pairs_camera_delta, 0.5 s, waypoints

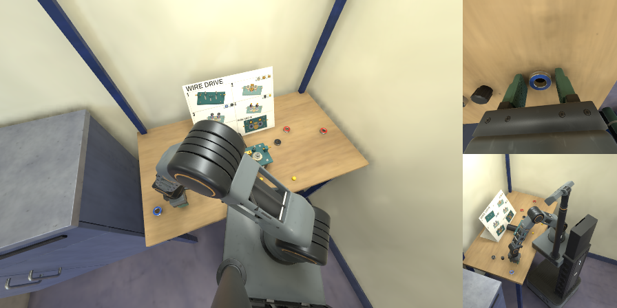R -211 187 702, 0 50 87, 34 81 -47, 52. Base. Head 5 60. Camera 716, 0 -51 -86

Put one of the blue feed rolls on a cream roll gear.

position x=+0 y=+0 z=+0 grip=-26 | base forward=+0 left=+0 turn_left=+0.0
